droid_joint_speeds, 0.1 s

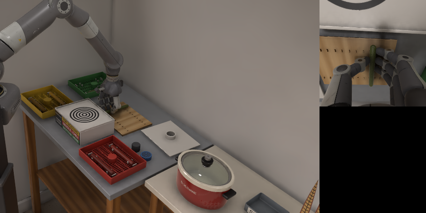R joints 39 55 -11 89 6 43 -112, 472 -440 41, 1 1 -100, 75 66 2, 13, tips 0 -19 175, 30 17 177, 0 17 178, -30 17 178. Torso joints 897. Base. Camera -1216 -614 1085, 86 -4 -51, 1 -99 10

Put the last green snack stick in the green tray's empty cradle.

[-0.02, -0.19, -0.03, 0.05, -0.09, 0.16, -0.01, 1.00, 0.000, 0.000, 0.000, 0.000, 0.000, 0.000, 0.000, 0.000, 0.000, 0.000, 0.000, 0.000, 0.000, 0.000, 0.000, 0.00]
